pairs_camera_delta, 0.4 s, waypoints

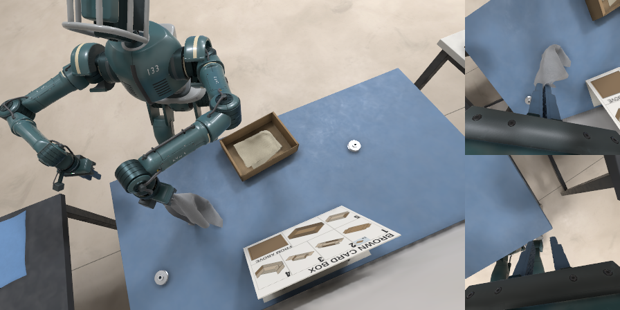R -554 87 965, 12 42 90, -99 9 9, 28. L -205 136 741, 10 42 90, 95 23 -22, 3. Base. Camera 1776, -11 -42 -90

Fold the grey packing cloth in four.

R: position x=+0 y=+0 z=+0 | L: position x=-2 y=-23 z=-38 rotation rx=-1.4 ry=-5.2 rz=-11.1 grip=+3 | base forward=+0 left=+0 turn_left=+0.0
